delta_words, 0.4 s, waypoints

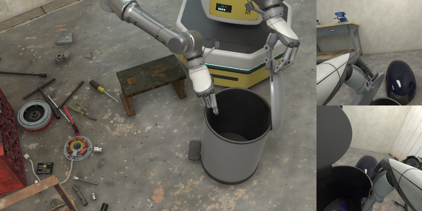R 149 1103 799, 34 93 -17, 1 -18 -98, 47, tips 12 7 132, 16 93 133, 6 47 80, -11 43 71. L 314 902 783, -23 85 -47, -74 16 66, 9, tips 16 -33 135, 25 -60 136, 6 -56 134, -11 -54 132. Camera 1510, -4 81 58, 100 5 0

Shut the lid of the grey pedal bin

R left 93 up 18 away 12 tipaway 1 cw 2 tipleft 2 open 21t498486502i500517501m500500500r500500500 L left 45 down 16 away 5 tipnear 4 cw 5 tipright 8 open 8t500501499i500493499m500493501r500495500
